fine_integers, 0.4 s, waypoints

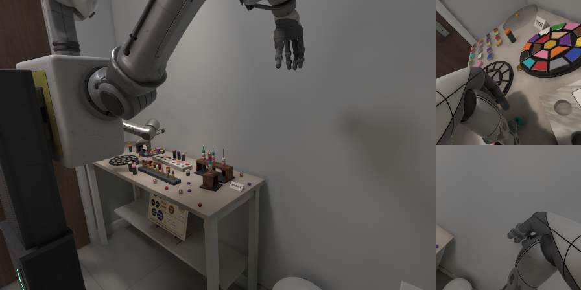R 500 -454 1338, 0 0 -100, 100 0 0, 104, tips 9 -10 133, 25 112 135, 7 113 135, -11 113 131. L 561 462 840, 0 -1 -100, 10 -99 1, 10, tips 17 -32 122, 18 -70 124, 7 -47 80, -11 -43 72. Base. Camera -230 -766 1298, 75 60 -27, 62 -78 -2
49959,-45366,133789,-22189,-22200,10,10370,876,-995,13308,2490,11223,13492,653,11268,13535,-1139,11307,13135,56068,46172,83980,31319,1584,38,986,1663,-3220,12242,1796,-6965,12367,658,-4686,8025,-1079,-4336,7164,0,0,0

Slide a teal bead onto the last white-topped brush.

49973,-45387,133778,-22195,-22202,14,10370,877,-993,13308,2491,11221,13493,655,11266,13535,-1140,11305,13136,55949,46150,80049,31335,1555,31,997,1643,-3202,12248,1791,-6910,12358,620,-4706,7980,-1078,-4338,7099,-5,14,0
